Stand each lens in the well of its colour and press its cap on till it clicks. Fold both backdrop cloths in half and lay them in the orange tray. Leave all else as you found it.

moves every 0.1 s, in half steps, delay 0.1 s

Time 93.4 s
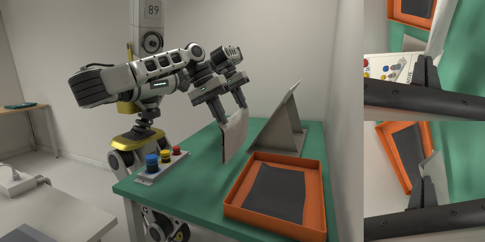C515 R530542387539589476425545548002e445509371 L558542434539589476424545547002e563492514

R552492418490498486500 L554494421492500487500
R557494421492500487500 L559494423492500487500
R561494426492500487500 L563494424492500485500
R563492426490500484500 L565492426490500484500
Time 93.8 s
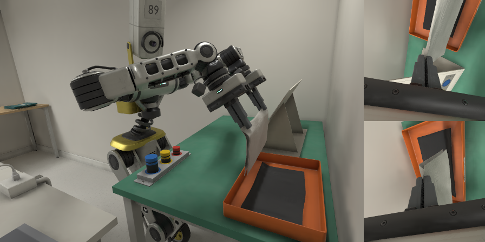C515 R542541369547583471429555544002e447511371 L571541416547583472429555544002e560494503

R563492426490498484500 L563494428490500486500
R563494428492498487500 L565496428492498487500
R560502430492500485500 L562504430492498485500
R555510437490500484500 L557512437490500484500
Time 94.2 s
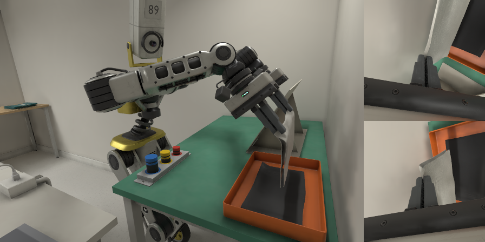C515 R555540355555577467434564540002e453512373 L583540402555577468434564540002e556497494

R538520459491498489500 L540520459492500487500
R521526483495498491500 L521526481495500491500
R509516495 L509518495
hold
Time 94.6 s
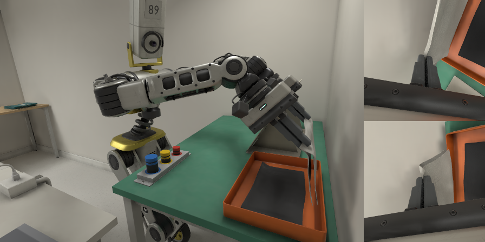C515 R562544347561571464439571536002e457516374 L589545394561571464439571537002e553502486

hold
hold
R500500502
hold
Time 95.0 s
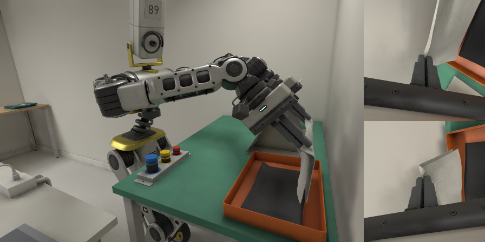C515 R562544347561570464439571536002e457516374 L590545394561571464439570537002e553502486

hold
hold
hold
hold
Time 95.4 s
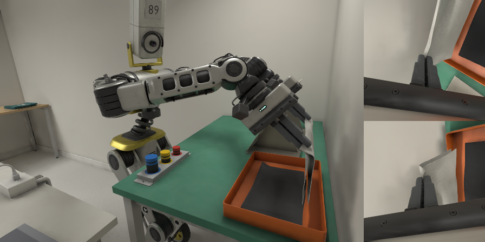C515 R562544347561570464439571536002e457516374 L590545394561571464439570537002e553502486

hold
hold
hold
hold
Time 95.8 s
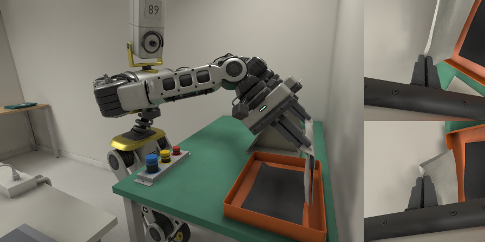C515 R562544347561571464439571536002e457516374 L590545394561571464439570537002e553502486

hold
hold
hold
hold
